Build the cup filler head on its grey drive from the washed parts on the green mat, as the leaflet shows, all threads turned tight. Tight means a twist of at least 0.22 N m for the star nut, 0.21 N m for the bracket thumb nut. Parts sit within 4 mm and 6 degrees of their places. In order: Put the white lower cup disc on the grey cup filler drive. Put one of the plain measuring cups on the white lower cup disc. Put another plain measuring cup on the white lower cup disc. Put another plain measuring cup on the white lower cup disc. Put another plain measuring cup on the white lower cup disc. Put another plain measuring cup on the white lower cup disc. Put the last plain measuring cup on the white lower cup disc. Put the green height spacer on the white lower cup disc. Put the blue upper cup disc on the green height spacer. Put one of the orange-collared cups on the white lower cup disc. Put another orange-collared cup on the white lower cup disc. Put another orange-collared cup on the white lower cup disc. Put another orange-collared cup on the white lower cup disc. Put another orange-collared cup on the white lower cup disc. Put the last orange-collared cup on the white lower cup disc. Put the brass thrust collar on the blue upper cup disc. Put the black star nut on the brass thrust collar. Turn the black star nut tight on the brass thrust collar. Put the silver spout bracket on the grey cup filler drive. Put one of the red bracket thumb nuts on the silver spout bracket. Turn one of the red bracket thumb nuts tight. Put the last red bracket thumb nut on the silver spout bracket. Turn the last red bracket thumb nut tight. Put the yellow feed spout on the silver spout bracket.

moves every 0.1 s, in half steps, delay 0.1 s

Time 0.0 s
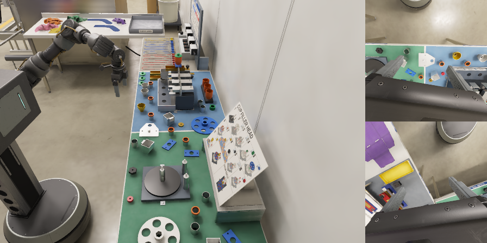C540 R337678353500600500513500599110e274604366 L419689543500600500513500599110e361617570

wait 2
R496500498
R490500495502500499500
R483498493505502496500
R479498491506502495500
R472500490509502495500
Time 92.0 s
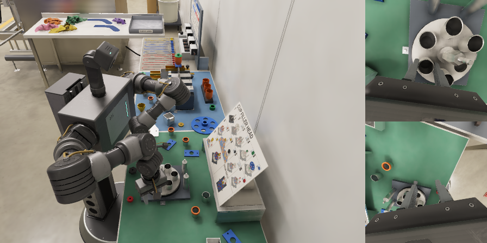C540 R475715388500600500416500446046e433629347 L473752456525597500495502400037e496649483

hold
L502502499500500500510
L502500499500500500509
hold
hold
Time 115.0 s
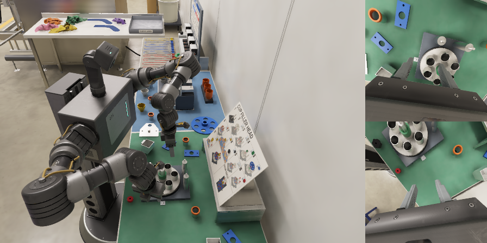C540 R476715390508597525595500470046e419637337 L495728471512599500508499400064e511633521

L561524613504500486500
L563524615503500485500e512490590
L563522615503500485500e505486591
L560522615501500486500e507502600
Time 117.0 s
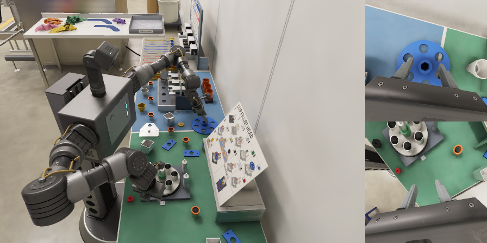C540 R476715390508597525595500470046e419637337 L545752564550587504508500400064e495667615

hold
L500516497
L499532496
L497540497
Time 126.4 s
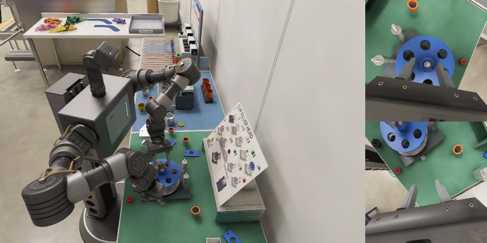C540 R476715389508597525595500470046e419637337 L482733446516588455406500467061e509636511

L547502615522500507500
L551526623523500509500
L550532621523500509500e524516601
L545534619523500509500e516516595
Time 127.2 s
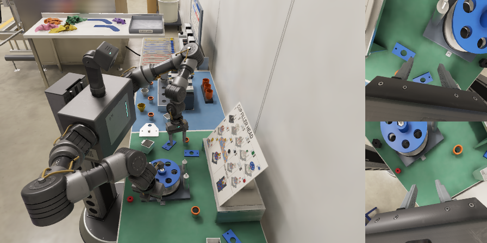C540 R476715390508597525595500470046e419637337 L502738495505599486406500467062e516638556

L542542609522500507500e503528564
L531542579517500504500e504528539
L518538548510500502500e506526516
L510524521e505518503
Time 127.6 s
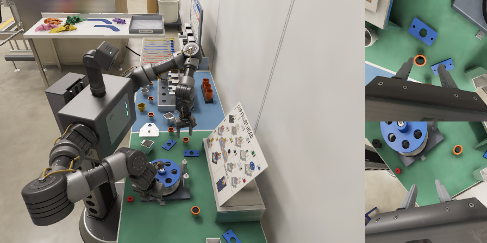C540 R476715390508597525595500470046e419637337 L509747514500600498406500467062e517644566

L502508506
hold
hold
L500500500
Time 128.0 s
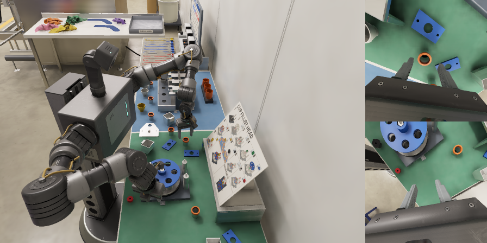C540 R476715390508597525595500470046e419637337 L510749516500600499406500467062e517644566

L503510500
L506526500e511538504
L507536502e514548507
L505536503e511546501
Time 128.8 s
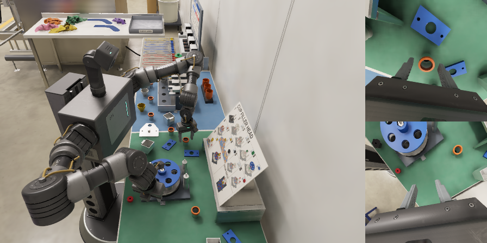C540 R476715390508597525595500470046e419637337 L511756516500600500406500467062e520654567

L500500500500500500460
L500500500500500500460
L500500500501500502460
L500500500500500500460
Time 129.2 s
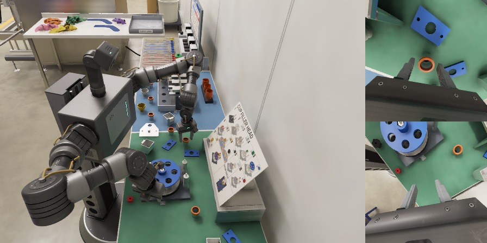C540 R476715390508597525595500470046e419637337 L511756516500600500406500467043e520654567

L500500500500500500460
L498500501500500500490
L498500501500500500490
L500500500500500500490
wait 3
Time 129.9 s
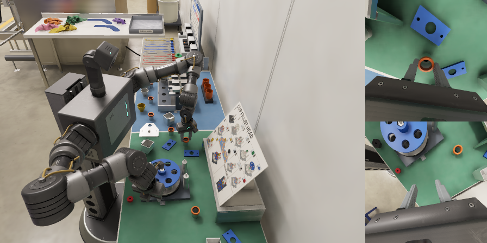C540 R476715390508597525595500470046e419637337 L511756516500600500406500467038e520654567

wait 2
L497472497
L496442490500498500500
L492412467500492500500
L486404438500486500500
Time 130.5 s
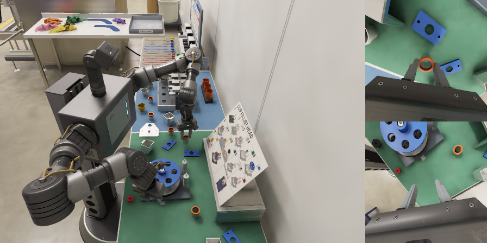C540 R476715390508597525595500470046e419637337 L511746513500600499406500465038e518646566

L479416409502482499500e486430417
L475440389501478502500e488446391
L472456376501474502500
L471464372500472500500
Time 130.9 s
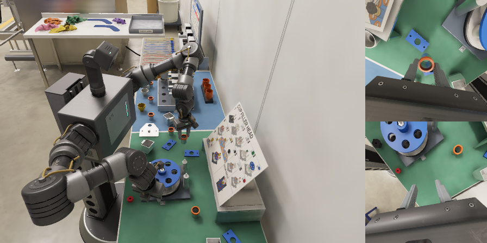C540 R476715390508597525595500470046e419637337 L507734496500600500412500453038e516636552

L471466372499472498500
L471468375497474500500
L471468375498474501500e467486391
L473472378500474500500e461490391
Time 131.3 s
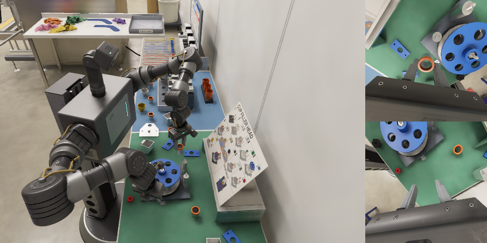C540 R476715390508597525595500470046e419637337 L500726466500600500424500435038e510632522

L475492386499476498500e463504397
L477514401499480498500
L486536435499486498500
L494542468
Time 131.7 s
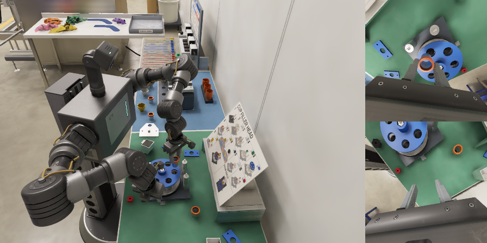C540 R476715389508597525595500470046e419637337 L496727446500600501434501425038e504634504

L499532493498498501500
hold
hold
L500498500
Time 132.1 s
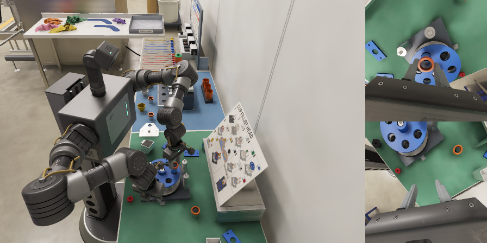C540 R476715390508597525595500470046e419637337 L496731446500600500435500424038e505638502

hold
L500500500
L500504500
L500506500
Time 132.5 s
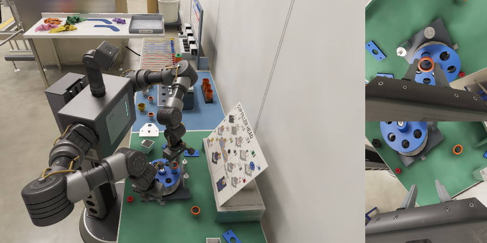C540 R476715390508597525595500470046e419637337 L496731445500600500435500424038e505638502

L500508500
L500510500
L500512500
L498512501
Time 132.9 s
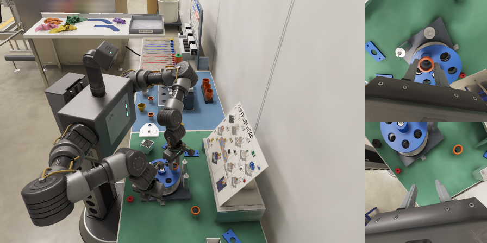C540 R476715390508597525595500470046e419637337 L496733445500600500435500424038e505639501

L498512501499500498500
L500512500
L500512500
L500512500
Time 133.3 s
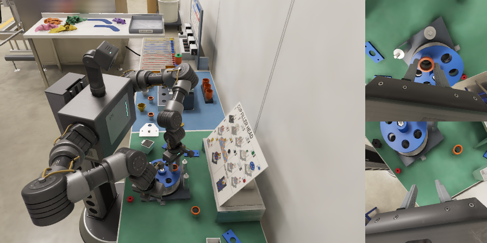C540 R476715390508597525595500470046e419637337 L496736445500600500435500424038e506641501

L500512500
L500512500
L498510501
L498512501
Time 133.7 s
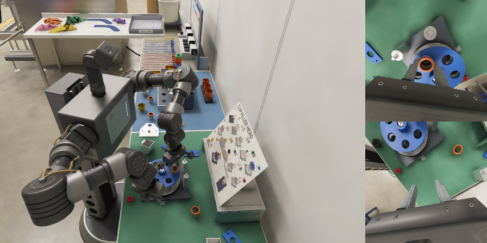C540 R476715390508597525595500470046e419637337 L496739445500600500435500424038e507643500

L500512500
L500512500
L500510500
L500510500
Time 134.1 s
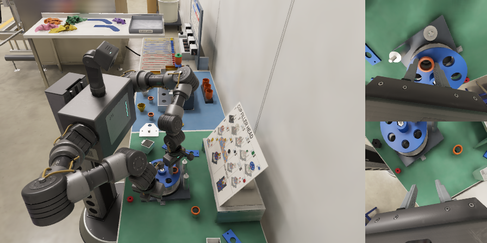C540 R476715390508597525595500470046e419637337 L496741445500600500435500424038e507644500

L500510500
hold
hold
L501500502500500500510
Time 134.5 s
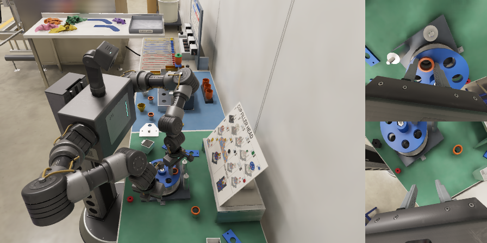C540 R476715390508597525595500470046e419637337 L496743445500600500435500424038e507645499

hold
hold
hold
hold
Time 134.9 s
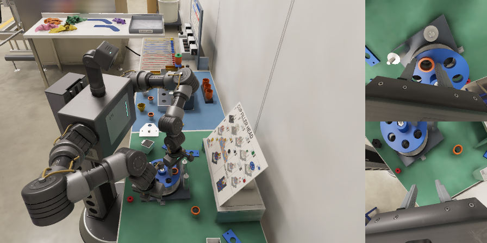C540 R476715390508597525595500470046e419637337 L496743445500600500435500424048e507646500

hold
R518512506497504500500 L498480513
R542526511494510502516 L498460528
R570542516488518505500 L498450562
R588552522487522506500 L499452596e519454586
R599560525485524507500 L499454615e520452605
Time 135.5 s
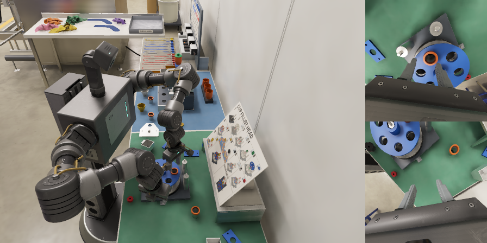C540 R483720391508598521593500463058e429636341 L495736451501600500435500424048e509641506

R600562524484526506500 L497454619e515454612
R598562524484526506500 L502458618e512462614
R596562522485524507500 L509460617e506468619
R592566521487524506500 L522464616e500476625
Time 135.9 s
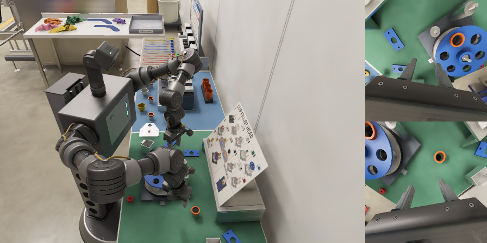C540 R503732396505599509585501448062e454639355 L495727474501600499435500424048e512631528

R584568520487522506500 L534468616e495482629
R560560514491516505500 L547474612e491492630
R533546508496510501500 L555478609e486500624
R511526501 L561480604e480508618
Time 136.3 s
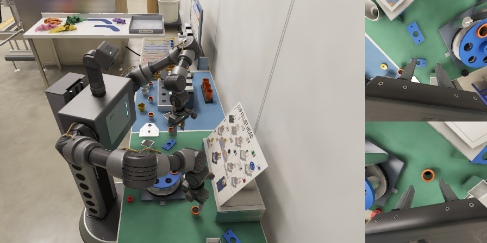C540 R519745400500600501577501436062e472648371 L502721497501600499435500424048e511628554

L565480602e475510609
R500500497 L565484600
L564484598e467504584
L551488577e468492557
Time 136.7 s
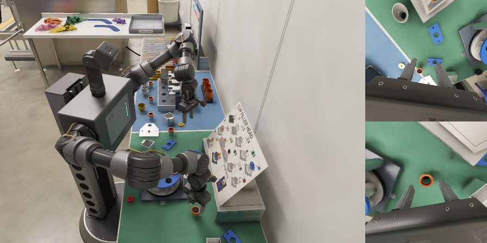C540 R521748400500600500576500435062e473650372 L514717518500600499435500424048e507630577

L536490554e476490534
R499500498 L518494524e489496515
L507498508
hold
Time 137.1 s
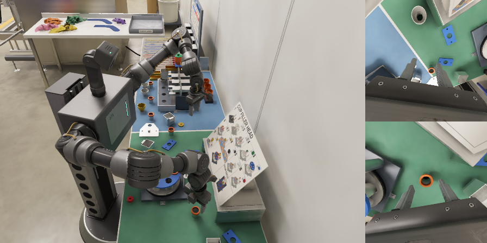C540 R521748400501600500576500435062e473650372 L522715530500600499435500424048e502629587

hold
hold
R498516501
R500532500498500501500
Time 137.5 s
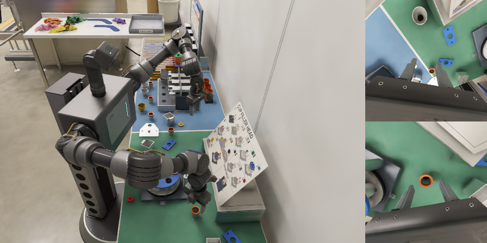C540 R521749400501600500576500435062e473651372 L522715530500600500435500424048e502629586

R500540500
R501534502e507534496
R498522501e502530490
hold
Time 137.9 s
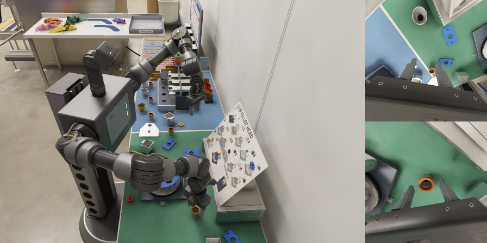C540 R521756401500600500576500435062e475657372 L522715530500600500435500424048e502629586

hold
R500498500500500500460
R500500500500500500460
R500500500500500500460
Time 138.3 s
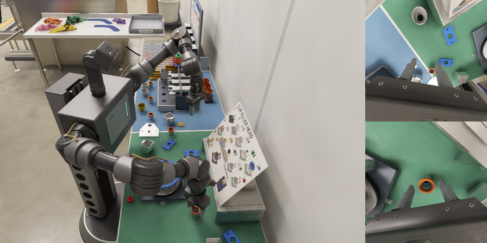C540 R521756401500600500576500435062e475657372 L522715530500600500435500424048e502629586

R500500500
R500498500500500500460
R500500500500500500490
R500500500500500500490
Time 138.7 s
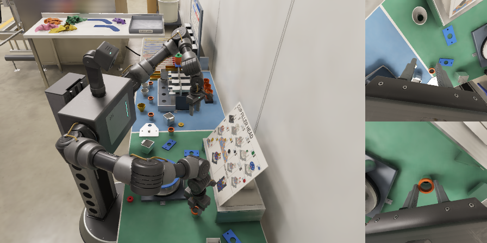C540 R521756401500600500576500435038e475657372 L522715530500600500435500424048e502629586

R500500500500500500490
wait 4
R491474505500498500500
R476446513500494500500
R450422525500490500500
R424414537500484500500
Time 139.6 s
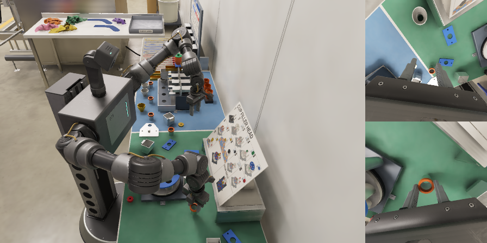C540 R516747403500600500578500437038e472651370 L522715530500600500435500424048e502629586

R414414551501482502500
R416418565501480502500
R427432584500480503500e491440529
R439444603500480503500e508446554
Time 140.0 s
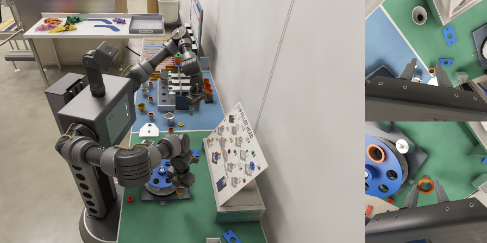C540 R502733413501600500585499447038e467641368 L522715530500600500435500424048e502629586

R453456620500480503500e523456575
R461466629501480502500e529466589
R465472631501482502500
R467478627501482502500
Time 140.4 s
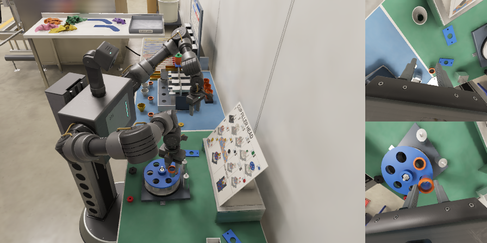C540 R492724440500600500592500460038e471630387 L522715530500600500435500424048e502629586

R473500609500484500500
R480528584500488500500
R490546546
R496546517
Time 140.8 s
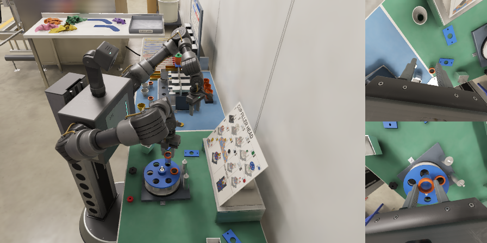C540 R487727458500600499595500469038e478632403 L522715531500600500435500424048e502629586

R500530500
hold
hold
hold
